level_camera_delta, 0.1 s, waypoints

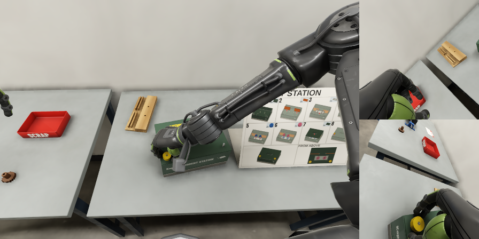R -42 511 283, 1 100 1, -90 0 43, 34, tips 15 22 124, 24 71 125, 6 71 125, -10 40 66, -22 39 60. L -405 294 260, -1 100 0, -15 0 -99, 11, tips 15 -29 124, 15 -65 126, 6 -44 74, -10 -40 66, -21 -39 59. Base. Camera 628, 0 76 65, 100 0 0

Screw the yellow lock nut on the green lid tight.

R499499501500475501501t500500500i500501500m500500500r500500499l501500499 L499500500500500500499t500500500i500500500m500500500r500500500l501500499 B500500500
